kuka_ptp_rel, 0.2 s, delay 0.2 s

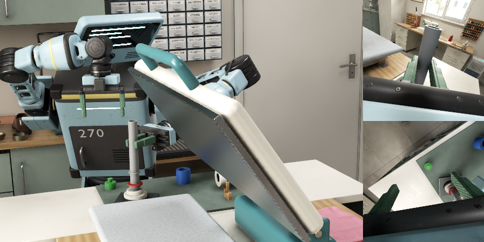R joints 151 3 -87 81 -60 98 -99, 429 53 248, 0 0 -100, 0 100 0, 110. L joints -21 128 38 120 133 28 153, 602 167 192, 77 -63 -5, -63 -77 1, 24. Torso joints 371. Camera 2248 371 622, -98 -4 -22, -3 100 -3

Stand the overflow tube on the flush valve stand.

R: PTP_REL {A1 -0.01, A2 -0.04, A3 -0.01, A4 -0.05, A5 -0.01, A6 0.01, A7 -0.02}
L: PTP_REL {A1 -0.55, A2 -0.01, A3 0.07, A4 -0.11, A5 -0.42, A6 0.25, A7 0.07}
L: GRIP(0.4)
